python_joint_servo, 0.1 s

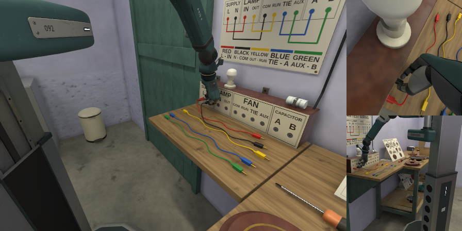R joints -41 80 63 26 112, 534 446 54, -9 66 -75, 34 -68 -65, 6, tips 12 34 124, 15 63 126, 7 45 63. Torso joints 860. Base. Camera 338 -325 368, 2 89 -45, 100 -3 -2
arm.servo_j([-0.715, 1.402, 1.103, 0.458, 1.962])
arm.gripper.move(0.006)
arm.move_thumb(0.012, 0.034, 0.124)
arm.move_index(0.015, 0.063, 0.126)
arm.move_middle(0.007, 0.045, 0.063)
torso.move(0.860)
base.move(0.000, 0.000, 0.000)

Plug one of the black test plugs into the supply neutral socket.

arm.servo_j([-0.704, 1.335, 1.226, 0.370, 1.856])
arm.gripper.move(0.013)
arm.move_thumb(0.014, 0.027, 0.124)
arm.move_index(0.015, 0.067, 0.125)
arm.move_middle(0.006, 0.044, 0.068)
